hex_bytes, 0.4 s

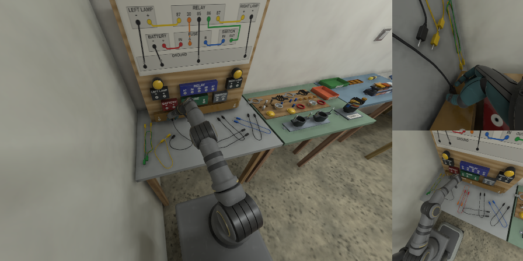R -160 620 663, -14 85 51, -97 0 -26, 15, tips 16 22 104, 13 61 106, 6 38 55. Base. Head -15 48. Camera 668, 0 74 67, 100 0 0

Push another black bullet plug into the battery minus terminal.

9A482E5EC93B7609F39E37F77D68028008257FE8007F682F800800800800800
